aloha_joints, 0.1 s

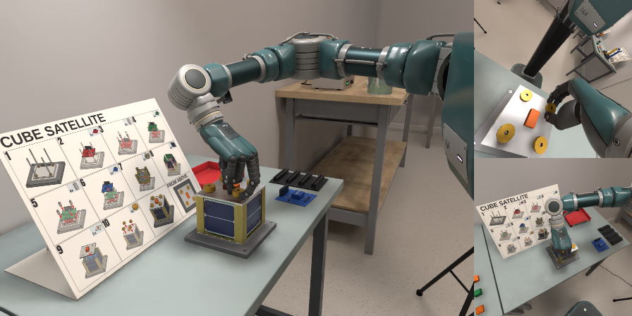R joints 94 31 -101 86 129 -93 -110, 461 -57 124, 1 2 -100, -96 29 -1, 16, tips 16 32 124, 24 63 125, 6 63 126, -10 43 56, -22 42 51. Torso joints 629. Base. Camera 269 620 420, 26 -91 -31, -96 -27 -1
[1.640, 0.534, -1.758, 1.504, 2.248, -1.622, -1.923, 0.17, 0.016, 0.032, 0.124, 0.024, 0.063, 0.125, 0.006, 0.063, 0.126, -0.010, 0.043, 0.056, -0.022, 0.042, 0.051, 0.629, 0.000, 0.000, 0.000]

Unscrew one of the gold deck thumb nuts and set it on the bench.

[1.657, 0.407, -1.787, 1.469, 2.143, -1.823, -2.281, 0.02, 0.012, 0.045, 0.120, 0.023, 0.057, 0.123, 0.006, 0.055, 0.123, -0.011, 0.042, 0.056, -0.021, 0.041, 0.051, 0.631, 0.000, 0.000, 0.000]
